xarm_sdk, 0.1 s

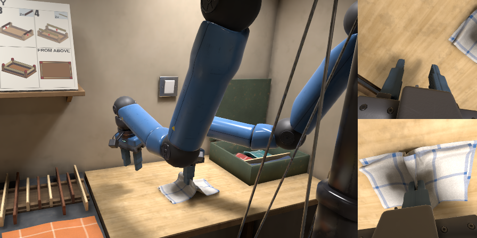R 451 65 43, -1 1 -100, 0 -100 -1, 3. L 544 247 97, 10 -17 -98, -88 -47 -1, 45. Base. Camera -424 577 549, 85 -45 -26, -45 -89 5
right.set_servo_cartesian([451.5, 64.5, 43.1, -179.5, 0.3, 0.2])
right.set_gripper_position(29)
left.set_servo_cartesian([544.2, 246.7, 97.1, -179.4, -11.4, -61.8])
left.set_gripper_position(404)
base.move(0.0, 0.0, 0.0)

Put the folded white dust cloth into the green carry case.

right.set_servo_cartesian([452.5, 63.4, 54.7, -179.6, 0.4, 0.2])
right.set_gripper_position(7)
left.set_servo_cartesian([544.4, 246.7, 97.1, -179.4, -11.4, -61.8])
base.move(0.0, 0.1, 0.0)
